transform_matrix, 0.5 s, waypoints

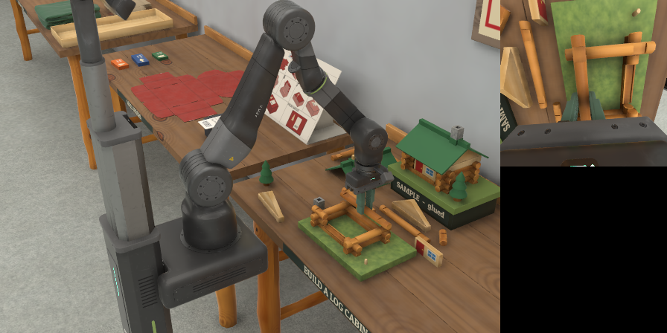R 473 -137 83, -1 0 -100, -100 -4 1, 19. Base. Camera -432 -1228 1036, 39 77 -50, 88 -47 -4
matrix: 0.037 -0.999 -0.005 0.473 -0.999 -0.037 0.000 -0.137 -0.001 0.005 -1.000 0.083; gripper: 0.019
base: 0.000 0.000 0.000

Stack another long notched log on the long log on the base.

matrix: 0.043 -0.999 -0.006 0.472 -0.999 -0.043 0.001 -0.137 -0.001 0.006 -1.000 0.068; gripper: 0.000
base: -0.001 0.000 0.000
